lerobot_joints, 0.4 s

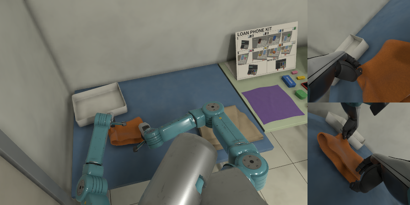R joints 89 26 -91 110 30 -94 98, 561 -89 839, 16 -4 -99, 96 -23 16, 38, tips 15 20 124, 21 73 125, 4 73 125. L joints 78 2 -49 55 33 -69 20, 704 24 847, 0 0 -100, -95 33 0, 1, tips 20 -57 116, 22 -77 129, 4 -70 126. Torso joints 205. Base. Camera -5 146 1781, 59 -32 -75, -53 -85 -6
{"right_j1.pos": 88.9, "right_j2.pos": 25.8, "right_j3.pos": -91.2, "right_j4.pos": 110.3, "right_j5.pos": 30.0, "right_j6.pos": -94.5, "right_j7.pos": 97.5, "right_grip.pos": 39, "right_thumb_x.pos": 15.1, "right_thumb_y.pos": 20.1, "right_thumb_z.pos": 124.3, "right_index_x.pos": 21.0, "right_index_y.pos": 72.8, "right_index_z.pos": 125.3, "right_middle_x.pos": 3.9, "right_middle_y.pos": 73.1, "right_middle_z.pos": 125.3, "left_j1.pos": 78.2, "left_j2.pos": 1.5, "left_j3.pos": -48.8, "left_j4.pos": 55.0, "left_j5.pos": 33.3, "left_j6.pos": -69.3, "left_j7.pos": 20.0, "left_grip.pos": 1, "left_thumb_x.pos": 20.4, "left_thumb_y.pos": -57.2, "left_thumb_z.pos": 116.1, "left_index_x.pos": 21.9, "left_index_y.pos": -77.0, "left_index_z.pos": 129.2, "left_middle_x.pos": 3.8, "left_middle_y.pos": -69.9, "left_middle_z.pos": 126.2, "t1.pos": 205.0, "forward.pos": 0.0, "left.pos": 0.0, "turn_left.pos": 0.0}

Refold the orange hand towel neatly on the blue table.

{"right_j1.pos": 88.5, "right_j2.pos": 24.0, "right_j3.pos": -90.8, "right_j4.pos": 108.4, "right_j5.pos": 30.3, "right_j6.pos": -96.1, "right_j7.pos": 98.7, "right_grip.pos": 40, "right_thumb_x.pos": 15.2, "right_thumb_y.pos": 19.7, "right_thumb_z.pos": 124.6, "right_index_x.pos": 21.0, "right_index_y.pos": 72.1, "right_index_z.pos": 125.5, "right_middle_x.pos": 3.9, "right_middle_y.pos": 73.0, "right_middle_z.pos": 125.4, "left_j1.pos": 78.2, "left_j2.pos": 1.5, "left_j3.pos": -48.8, "left_j4.pos": 55.0, "left_j5.pos": 33.4, "left_j6.pos": -69.2, "left_j7.pos": 20.0, "left_grip.pos": 0, "left_thumb_x.pos": 20.1, "left_thumb_y.pos": -61.1, "left_thumb_z.pos": 113.4, "left_index_x.pos": 21.8, "left_index_y.pos": -73.3, "left_index_z.pos": 129.1, "left_middle_x.pos": 4.0, "left_middle_y.pos": -66.2, "left_middle_z.pos": 125.0, "t1.pos": 205.0, "forward.pos": 0.0, "left.pos": 0.0, "turn_left.pos": 0.0}
